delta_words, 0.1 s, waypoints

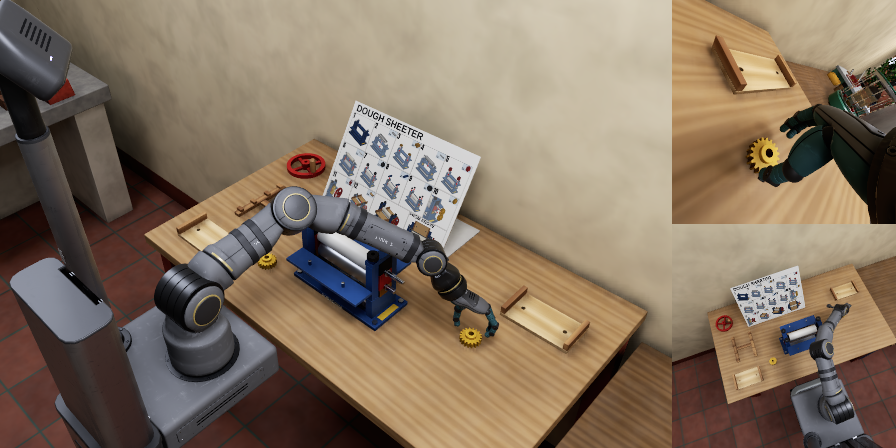R 272 1169 1045, 0 100 0, 93 0 -36, 57, tips 12 4 104, 18 74 105, 3 74 105. Base. Camera 2015, -2 64 77, 100 3 0

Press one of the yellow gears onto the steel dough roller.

R left 1 down 29 cw 1 close 1t500502500i500499500m500499500 B500500500
